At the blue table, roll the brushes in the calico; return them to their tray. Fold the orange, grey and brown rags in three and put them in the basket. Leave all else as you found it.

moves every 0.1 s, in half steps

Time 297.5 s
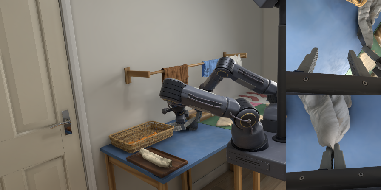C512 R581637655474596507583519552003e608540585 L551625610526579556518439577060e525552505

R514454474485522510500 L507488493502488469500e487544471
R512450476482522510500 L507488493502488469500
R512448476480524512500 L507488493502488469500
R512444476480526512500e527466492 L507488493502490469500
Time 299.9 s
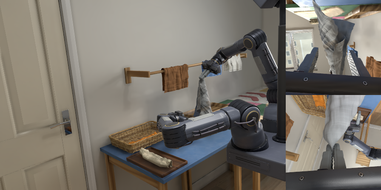C512 R584560635426558465560532427003e646508582 L557613605569517571431486571060e522593486

R503464494484506502500 L504496498498500487500
R503480497492504503500 L503498500498500493500
L503498500500500497500
hold
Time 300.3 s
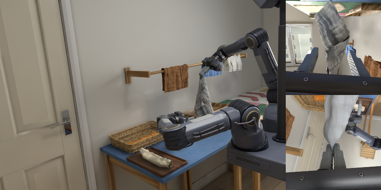C512 R584555635424554463557527423003e648507582 L557612605569513571430491571060e522595486

R503500500500500500500
hold
hold
hold
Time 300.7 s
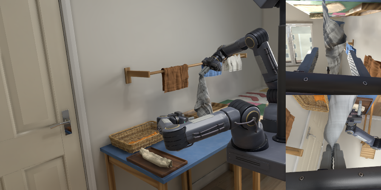C512 R584555635424554463557527423003e648507582 L557612605570513571430491571060e522595486

hold
hold
hold
hold
